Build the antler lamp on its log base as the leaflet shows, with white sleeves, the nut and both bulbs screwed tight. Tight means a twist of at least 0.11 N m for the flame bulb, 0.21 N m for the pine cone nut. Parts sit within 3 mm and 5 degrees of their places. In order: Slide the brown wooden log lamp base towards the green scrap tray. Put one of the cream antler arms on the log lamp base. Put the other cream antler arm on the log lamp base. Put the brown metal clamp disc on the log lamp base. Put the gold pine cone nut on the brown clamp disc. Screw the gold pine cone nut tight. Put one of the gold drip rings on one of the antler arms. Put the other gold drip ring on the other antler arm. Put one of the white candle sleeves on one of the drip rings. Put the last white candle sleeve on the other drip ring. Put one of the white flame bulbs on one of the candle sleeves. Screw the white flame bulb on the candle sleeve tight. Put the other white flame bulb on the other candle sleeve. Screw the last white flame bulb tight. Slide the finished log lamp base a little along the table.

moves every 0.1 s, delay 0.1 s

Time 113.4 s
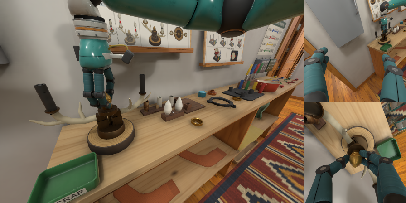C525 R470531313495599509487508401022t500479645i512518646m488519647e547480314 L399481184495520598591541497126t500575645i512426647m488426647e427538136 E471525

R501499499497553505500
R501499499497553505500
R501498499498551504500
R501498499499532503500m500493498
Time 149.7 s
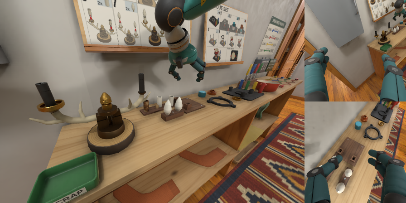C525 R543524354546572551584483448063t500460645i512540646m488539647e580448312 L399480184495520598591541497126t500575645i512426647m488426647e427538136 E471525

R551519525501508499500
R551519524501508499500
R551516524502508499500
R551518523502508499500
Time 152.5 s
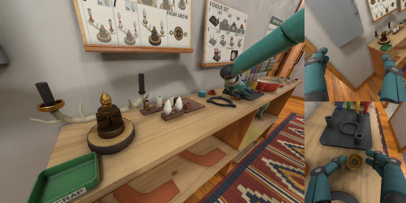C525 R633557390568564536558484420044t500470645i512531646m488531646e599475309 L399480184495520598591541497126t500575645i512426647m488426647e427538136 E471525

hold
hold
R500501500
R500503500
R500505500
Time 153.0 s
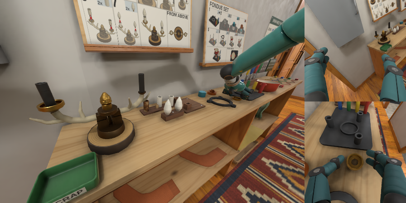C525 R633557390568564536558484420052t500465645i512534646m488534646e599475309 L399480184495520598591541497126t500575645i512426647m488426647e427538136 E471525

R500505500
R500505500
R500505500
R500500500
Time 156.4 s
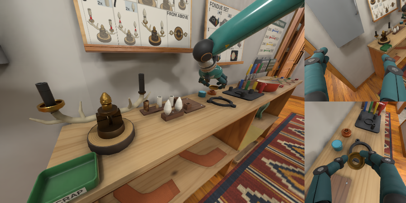C525 R579536373558564550574484435033t500474645i512518644m488530647e597456308 L399480184495520598591541497126t500575645i512426647m488426647e427538136 E471525

R448484478499493500500t500505499i500503501m500490498e480493507
R448481478500493500500t500503499i500504501m500491498e478492506
R449484477500493500500t500504499e474493507
R449482477500492500500t500502500i500504501m500492499
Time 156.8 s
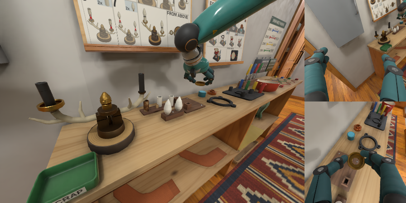C525 R556528363552564556581484443035t500473645i512521645m488530647e589453311 L399480184495520598591541497126t500575645i512426647m488426647e427538136 E471525

R450484477499492500500t500504499i500502500m500492498
R450483476500492500500i500501500
R449483475500492500500
R450482475500492500500t500506498
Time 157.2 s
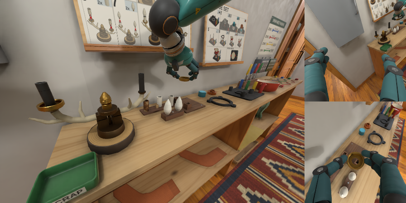C525 R534521353544564562587485454037t500472646i512523646m488529647e576450313 L399480184495520598591541497126t500575645i512426647m488426647e427537136 E471525

R451482475500491500500i500499500m500492498e464490499
R451482475500491500500e463489497
R453483475500492500500t500506499e461485494
R458486477499492500500e463482491
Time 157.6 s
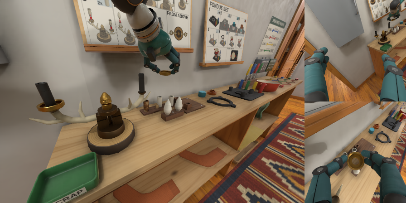C525 R512513343536564567593485465036t500472645i512522645m488529646e561446313 L399480184495520598591541497126t500575645i512426647m488426647e427538136 E471525

R466487481499493500500e471486491
R476490487500496500500e481493493
R486495492500498500500
R493498496
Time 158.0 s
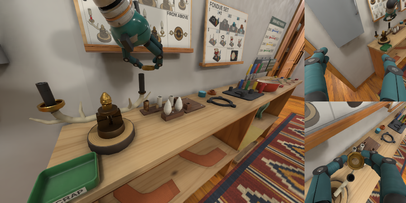C525 R498508335530564570595484473036t500472646i512522645m488529646e547441310 L399481184495520598591541497126t500575645i512426647m488426647e427538136 E471525

hold
hold
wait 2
R498500496
R496501491e492493496
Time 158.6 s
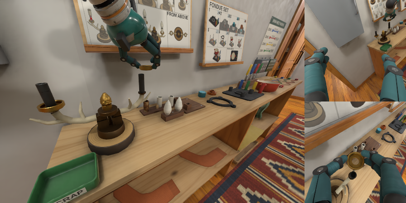C525 R497508335530565570595484474036t500472646i512522645m488529646e546441310 L399481184495520598591541497126t500575645i512426647m488426647e427538136 E471525

R493501485e486489492
R492502482e486492493
R494502487
R498504493
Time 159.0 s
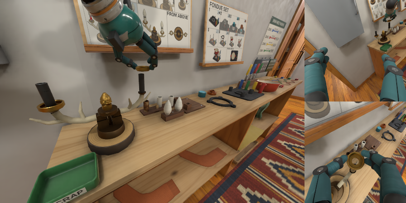C525 R495508329530564570595484474036t500472646i512522645m488529646e542437307 L399480184495520598591541497126t500575645i512426647m488426647e427538136 E471525

R499502497
hold
hold
hold
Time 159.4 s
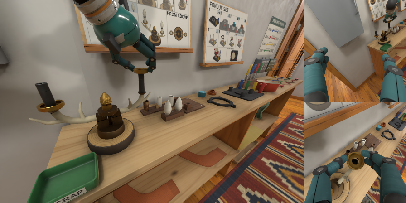C525 R494509327530565570595484474036t500472646i512522645m488529646e540438307 L399481184495520598591541497126t500575645i512426647m488426647e427538136 E471525

hold
R500502499e498496498
R499504499e496494496
R499504499e495494496
R500504500e497497498
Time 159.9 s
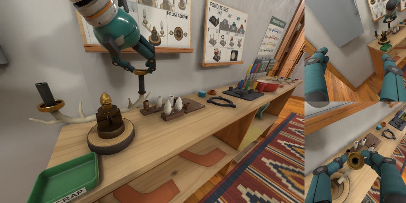C525 R494510327530565570595484474036t500472646i512522645m488529646e539437306 L399480184495520598591541497126t500575645i512426647m488426647e427538136 E471525

R501506500e498501500
R500505500
R499505500
hold
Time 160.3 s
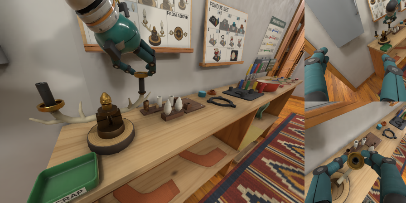C525 R494513327530565570595484474036t500472646i512522645m488529646e538437306 L399480184495520598591541497126t500575645i512426647m488426647e427538136 E471525

R500501500
hold
hold
R500505500
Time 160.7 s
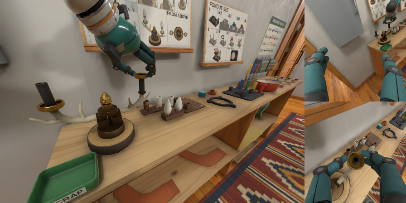C525 R494513327530565570595484474036t500472646i512522645m488529646e538437306 L399480184495520598591541497126t500575645i512426647m488426647e427538136 E471525

R500511500
R501516500
R501519500
R500520500
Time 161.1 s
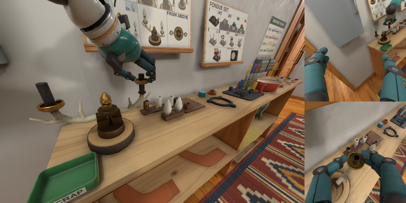C525 R494518327530565570595484474036t500472646i512522645m488529646e537439306 L399480184495520598591541497126t500575645i512426647m488426647e427538136 E471525

R500517499
R500511499
R500506500
hold
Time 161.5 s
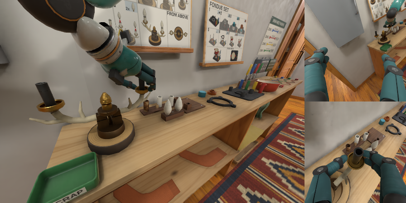C525 R494524327530565570595484474036t500472646i512522645m488529646e534444307 L399480184495520598591541497126t500575645i512426647m488426647e427538136 E471525

R500501500
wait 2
Rt500505499m500493499
Rt500502500m500498500
Rt500499500i500501500m500501500
Rt500498500i500502500m500502500
Rt500496500i500504500m500503500
Rt500496500i500505500m500504500
Rt500493500i500511501m500506500
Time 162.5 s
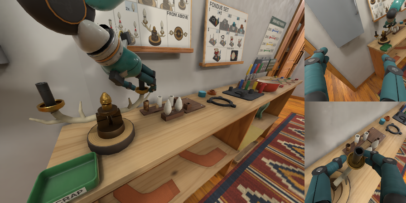C525 R494525327530565570595484474042t500469646i512524646m488532647e534445307 L399480184495520598591541497126t500575645i512426647m488426647e427538136 E471525

Rm500503500
hold
Ri500504500
hold
hold
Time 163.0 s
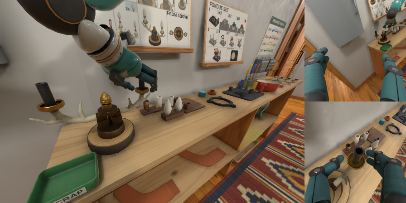C525 R494525327530565570595484474055t500463646i512536646m488536647e534445307 L399480184495520598591541497126t500575645i512426647m488426647e427538136 E471525

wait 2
R499498498t500505500i500495500m500495500
R499496497
R498491495t500505500m500495500
R498488496499500501500t500503499m500498500
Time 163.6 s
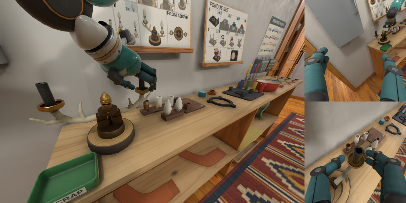C525 R494523326530565570595484474047t500468646i512532646m488532647e534443307 L399480184495520598591541497126t500575645i512426647m488426647e427538136 E471525

R503489508496500503500t500507498i500495499m500495499
R511493524494500505500t500501500i500498500m500499500
R520499535493501506500
R528505539492501507500
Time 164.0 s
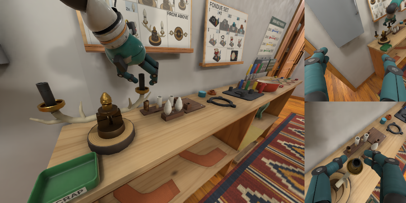C525 R496520332527570566596488474040t500471645i512529646m488529646e541441309 L399480184495520598591541497126t500575645i512426647m488426647e427538136 E471525

R534513538493500508500e553503509
R536520533494500508500t500499500
R529530529496500507500
R517536526498501506500
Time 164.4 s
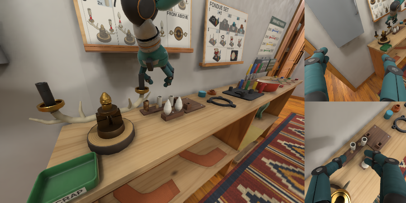C525 R511527347519579558597496474043t500470646i512529646m488530647e563443312 L399480184495520598591541497126t500575645i512426647m488426647e427538136 E471525

R504535523498501504500
R494528520499501502500
R491518514499501501500
R493510508
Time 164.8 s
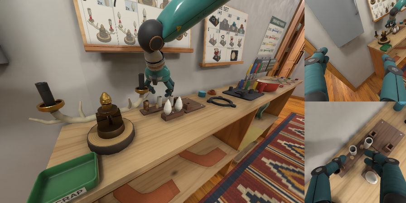C525 R511541357516582555596500473043t500469646i512529646m488530647e565453315 L399480184495520598591541497126t500575645i512426647m488426647e427538136 E471525

R496503504
R499501501
hold
R500500500500501500500
hold
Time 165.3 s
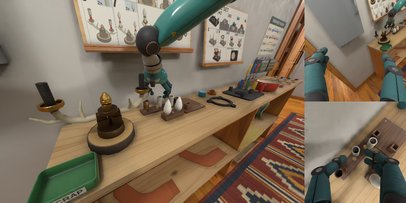C525 R510542358516582555596500472043t500469646i512529646m488530647e563454315 L399480184495520598591541497126t500575645i512426647m488426647e427538136 E471525

hold
R501504502t500504500i500496500m500496500
R502507505t500503500i500498500m500498500
R503512508t500507498i500495499m500494499
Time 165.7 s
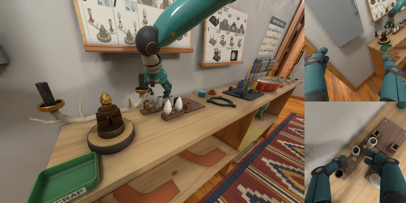C525 R511543359516582555596500472040t500471646i512528646m488528647e563455316 L399480184495520598591541497126t500575645i512426647m488426647e427538136 E471525

R503514511t500502500i500499500m500499500
R503514510t500506499i500496499m500495499e497507501
R503512508t500500501i500499501m500499501e497505501
R501508506t500503500i500497500m500497500
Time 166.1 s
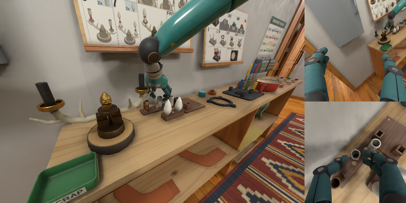C525 R512548362517582555596500472033t500475645i512525646m488525646e562458316 L399480184495520598591541497126t500575645i512426647m488426647e427538136 E471525

R501506504t500498501i500501501m500501501
Rm500501500
Ri500501500m500501500
hold
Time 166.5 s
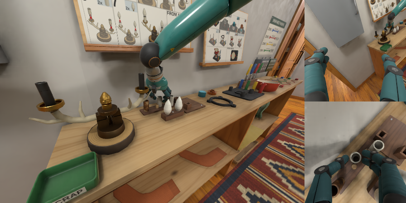C525 R512551364516582555596500472033t500475646i512524646m488525647e562459316 L399480184495520598591541497126t500575645i512426647m488426647e427537136 E471525

hold
Rt500506500i500495500m500495500
hold
Rt500506500m500495500
Rt500506500i500495500m500495500
Rt500506500i500495500m500495500
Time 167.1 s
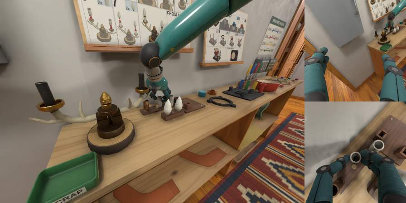C525 R512551364516582555596500472022t500481646i512520646m488520647e562459316 L399480184495520598591541497126t500575645i512426647m488426647e427537136 E471525

Rt500501500i500495500m500499500
Rt500504498i500498499m500497499
Rt500507497i500497498m500495498
Rt500511495i500495497m500492497
